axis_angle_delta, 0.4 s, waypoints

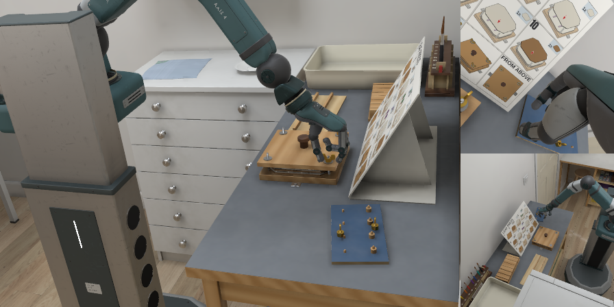R 23 -609 113, -3 0 -100, -5 -100 0, 14, tips 15 26 125, 16 67 125, 6 43 74. Base. Camera -1109 -851 711, 83 35 -44, 34 -93 -12

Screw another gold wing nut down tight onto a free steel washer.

position: -11.9 -8.4 -4.3; rotation: 0.11 0.73 -0.68 5.0; thumb: 0.0 0.0 0.0; index: 0.0 0.0 0.0; middle: 0.0 0.0 -0.1
base: 0.0 0.0 0.0
